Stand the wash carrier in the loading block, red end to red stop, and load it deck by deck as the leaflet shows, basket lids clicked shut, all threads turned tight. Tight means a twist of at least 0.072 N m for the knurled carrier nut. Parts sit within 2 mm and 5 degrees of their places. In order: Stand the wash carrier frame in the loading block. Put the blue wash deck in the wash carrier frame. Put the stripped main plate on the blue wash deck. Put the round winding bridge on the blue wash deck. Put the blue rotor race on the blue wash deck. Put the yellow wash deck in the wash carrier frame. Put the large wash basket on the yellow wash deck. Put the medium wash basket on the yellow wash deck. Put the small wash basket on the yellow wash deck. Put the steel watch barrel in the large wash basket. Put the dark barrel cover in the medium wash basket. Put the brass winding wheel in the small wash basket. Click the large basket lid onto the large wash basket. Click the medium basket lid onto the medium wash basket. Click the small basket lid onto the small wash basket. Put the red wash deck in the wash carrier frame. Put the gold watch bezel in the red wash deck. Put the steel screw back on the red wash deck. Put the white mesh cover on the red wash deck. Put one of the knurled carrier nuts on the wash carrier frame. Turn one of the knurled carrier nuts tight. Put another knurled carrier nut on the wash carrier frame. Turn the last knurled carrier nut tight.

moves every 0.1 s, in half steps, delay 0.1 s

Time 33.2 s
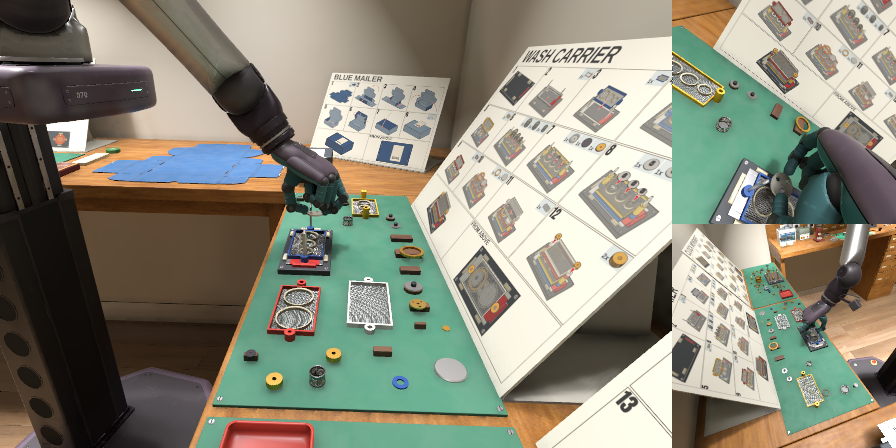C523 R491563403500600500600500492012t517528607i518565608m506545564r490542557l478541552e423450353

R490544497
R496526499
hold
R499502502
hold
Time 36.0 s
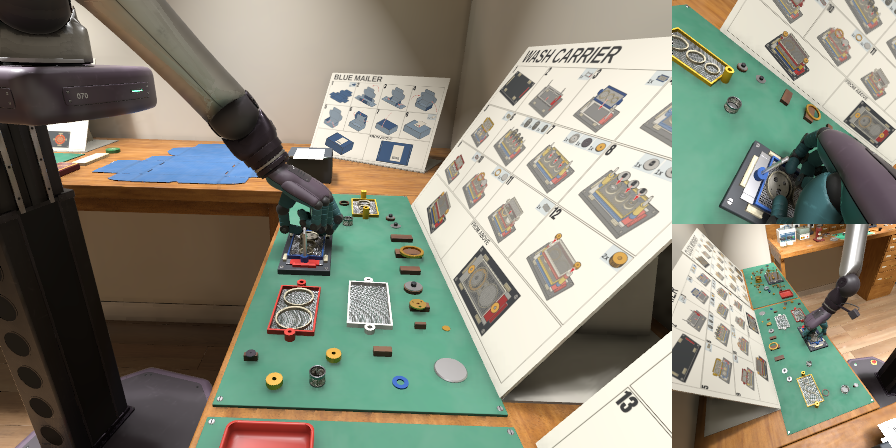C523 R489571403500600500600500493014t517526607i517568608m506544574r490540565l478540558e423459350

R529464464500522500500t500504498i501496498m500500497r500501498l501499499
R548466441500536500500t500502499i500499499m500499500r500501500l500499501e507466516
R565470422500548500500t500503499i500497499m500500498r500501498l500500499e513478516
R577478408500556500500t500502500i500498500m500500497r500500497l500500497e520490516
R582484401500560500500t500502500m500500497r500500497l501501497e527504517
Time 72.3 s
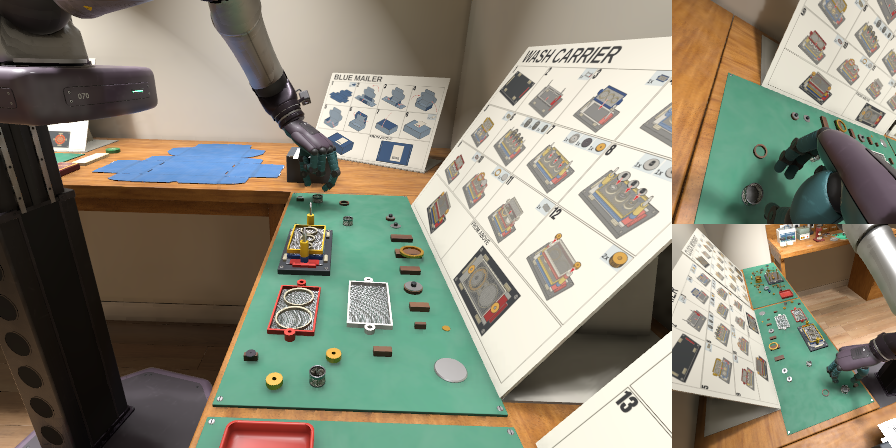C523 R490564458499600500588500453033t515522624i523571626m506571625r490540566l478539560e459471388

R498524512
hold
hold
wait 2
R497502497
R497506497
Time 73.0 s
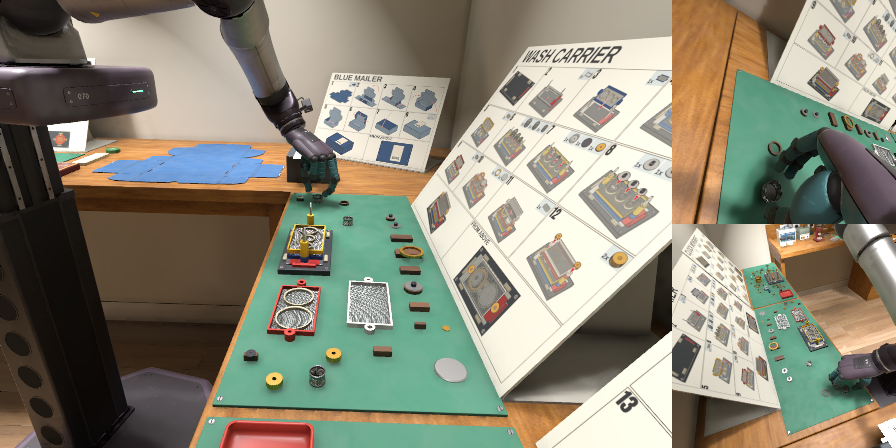C523 R490568461499600500587500451034t515522624i523571626m506571625r490540566l478539560e461475394

R497510497
R497512497501500498500
R496512499
R497512497
hold
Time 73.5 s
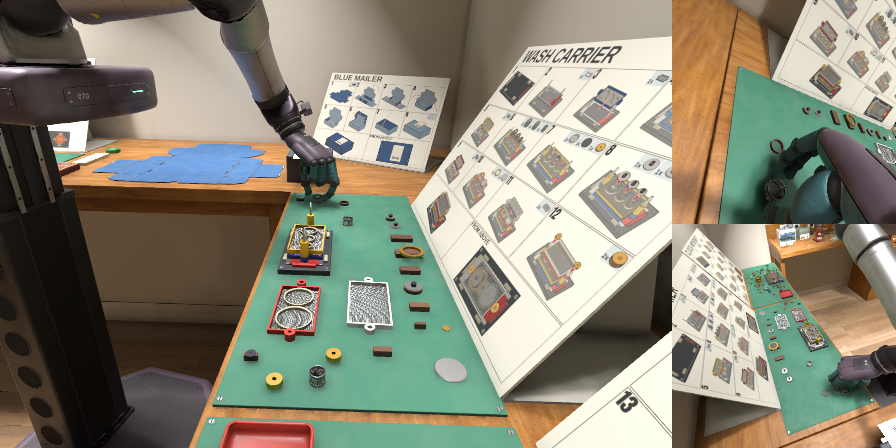C523 R490570461500600500587500451034t515522624i523571626m506571625r490540566l478539560e461477394

hold
hold
Rt500505500i500494500m500495500
hold
Rt500505500i500493500m500495500
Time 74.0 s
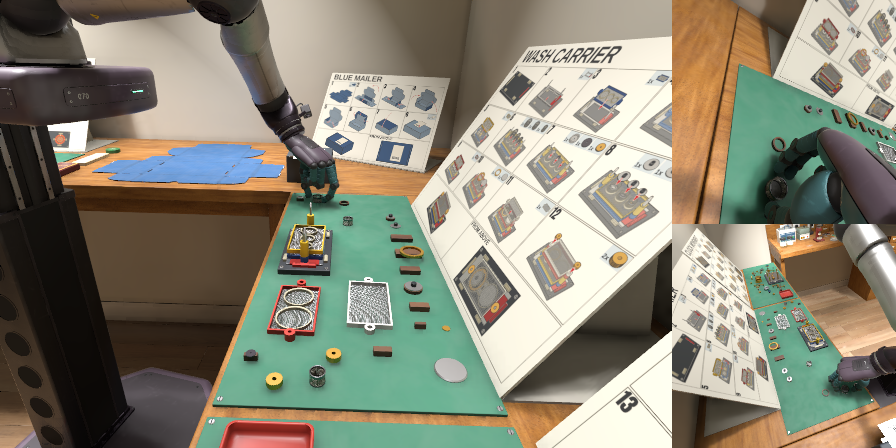C523 R490571460500600500587500451029t515524624i523568626m506569625r490540566l478539560e461477394

Rt500504500i500493500m500495500
Rt500504500i500493500m500495500
Rt500504500i500495499m500495500
Rt500499500i500499499m500495500
Rt500503499i500496499m500499500
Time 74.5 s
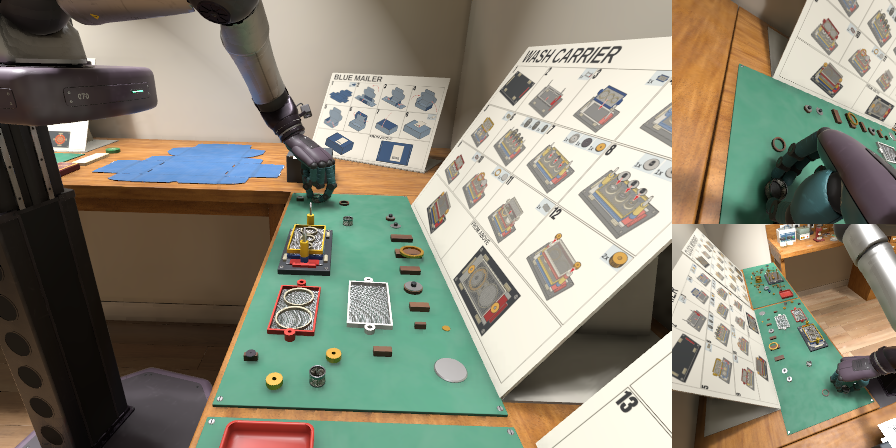C523 R490571460500600500587500451019t515528625i524561626m506562626r490540566l478539560e461477394

Rt501508498i499494499m500498499r500500499l501500499
Rt501510498r500500497l501500497
hold
Rm500498499r500500497
Rt501508498r500500497l500500497
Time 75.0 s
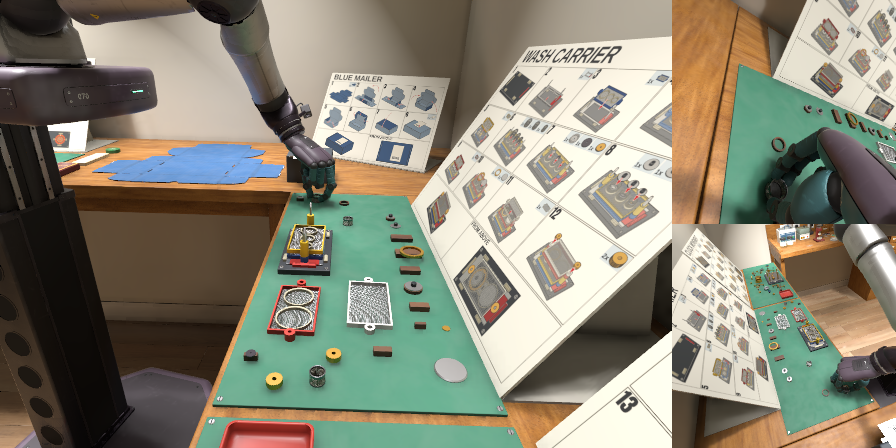C523 R490571460500600500587500451018t515528625i524561626m506562626r490540563l479539557e461477394

R497492500i499494498
R497486500
R498478499r500501498l500501499
R497474497
R497480497
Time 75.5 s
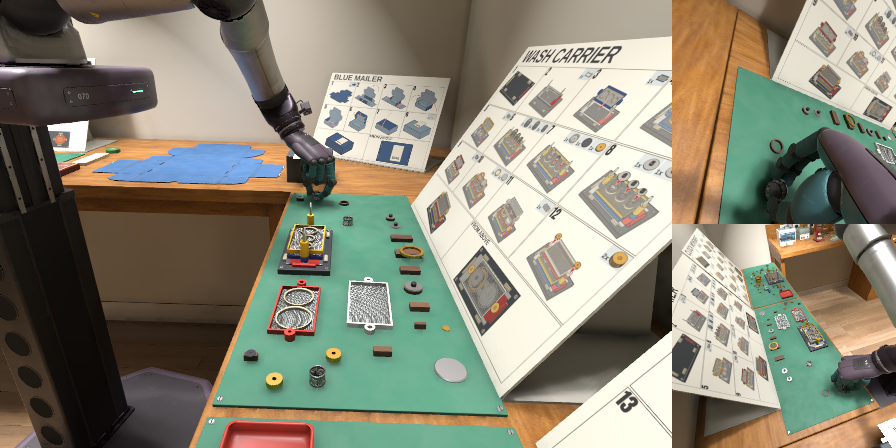C523 R490569461500600500587500451018t515528624i524560626m506562625r490540560l479540554e461476394

Rr499501499l500501499
R498494499t502509498
Rr500501499
Rm500497498r500501499
Rl500500499
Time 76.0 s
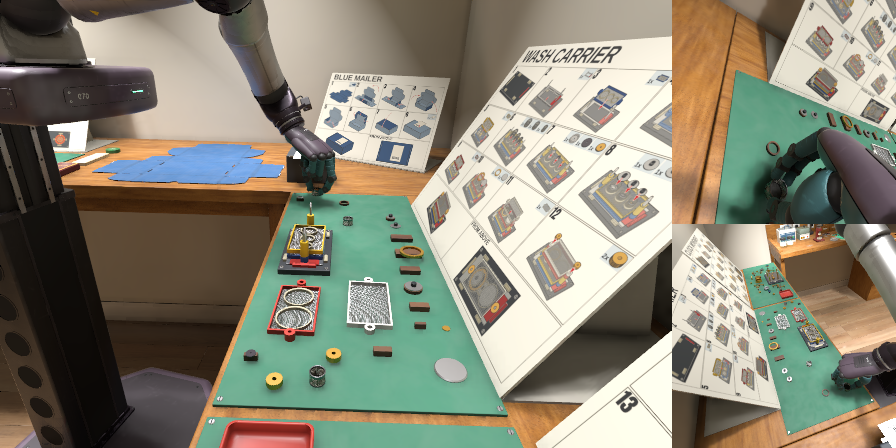C523 R490567460500600500587500451018t515528625i524560626m506562625r490542559l478541553e461474393

Rm500497499r500501499
Ri499494498
R498486493e496500489
R497474485r500500499
R497460462
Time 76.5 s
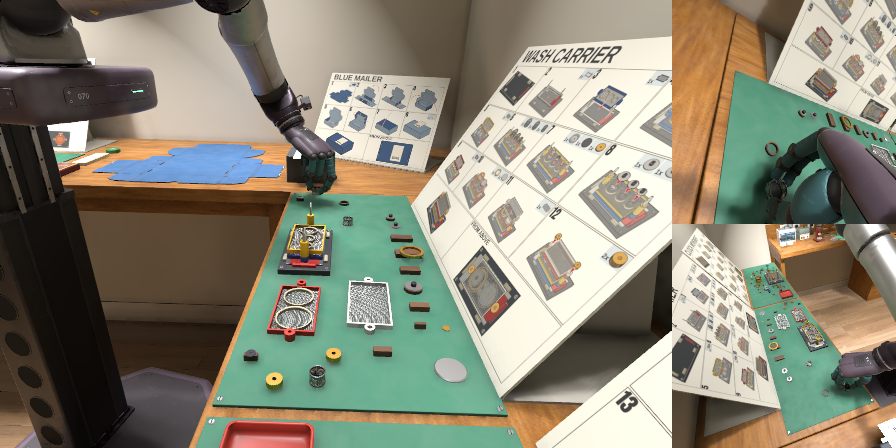C523 R490566460500600500587500451018t515528625i524560626m506561625r490543558l478541552e461474393

R497452436
R497448405
R496450384500498500500e435444399
R495458368e419448389
R495464363e408452391
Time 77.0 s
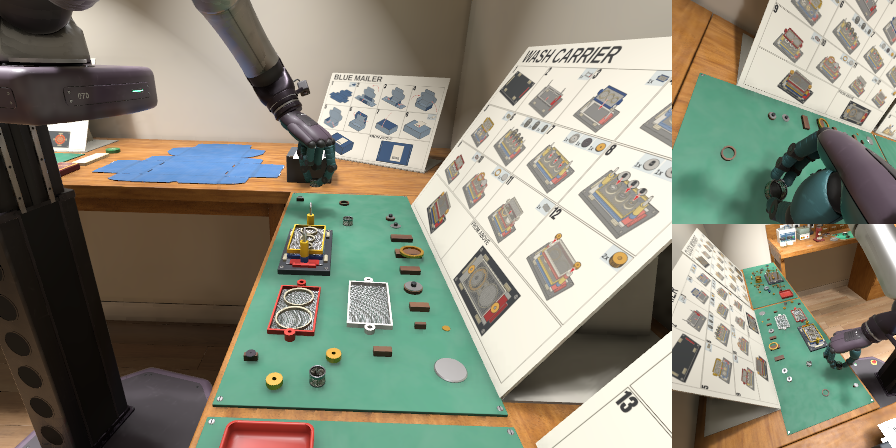C523 R490556443500600500588500452017t515528625i524560626m506561625r490542557l478541552e453465379

R496474361e400454397
R496480361e398456410
R494488370e400464423
R494496383e410474436
R496508409e432490451
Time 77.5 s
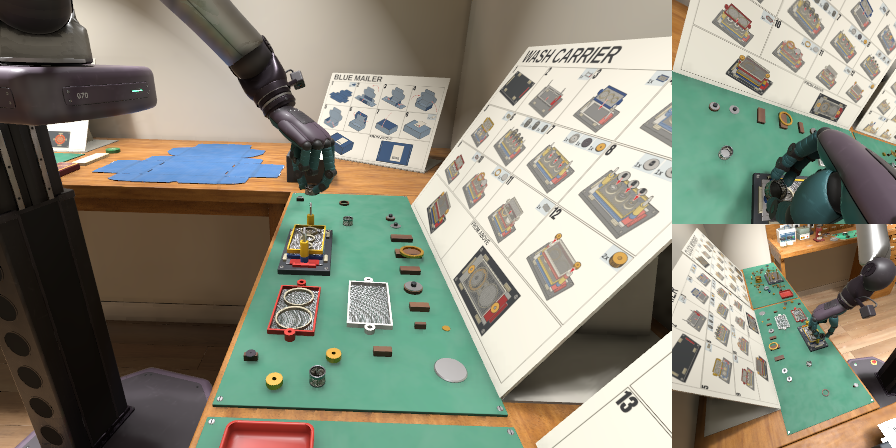C523 R489551414500600500588500452017t515528625i524560626m506561625r490542557l478541552e432455358

R497520433
R499538463498498499500
R498552483
R499554494
R498544499
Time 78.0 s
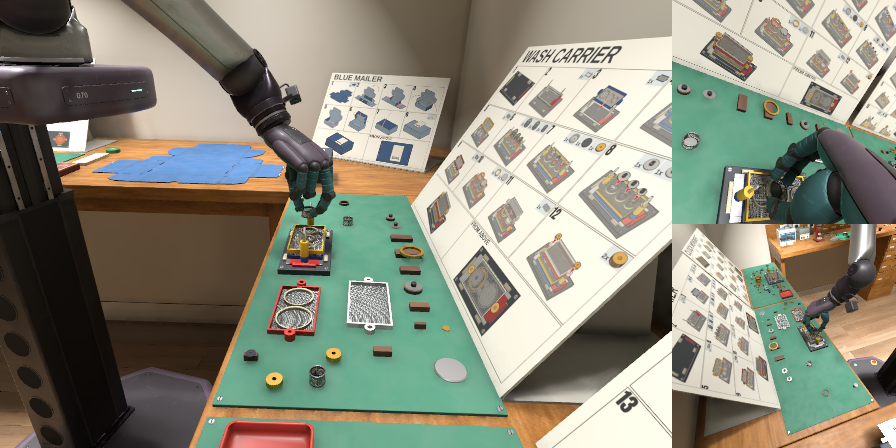C523 R489558403500600500588500453017t515528625i524560626m506561625r490542557l478541552e424457351

R499528502
Re503518497
hold
hold
hold
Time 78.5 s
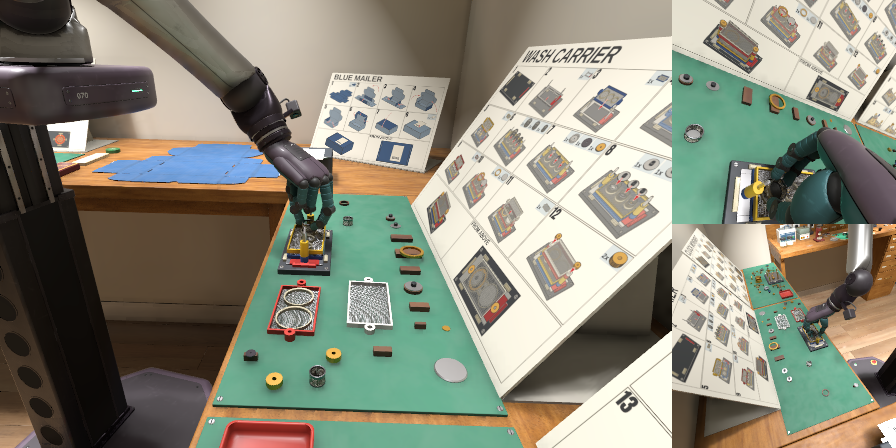C523 R489563403500600500588500453017t515528625i524560626m506561625r490542557l478541552e426462351

hold
R498500499502502501500
R497502500
R499504502
R499506502
R500506500
R497504500
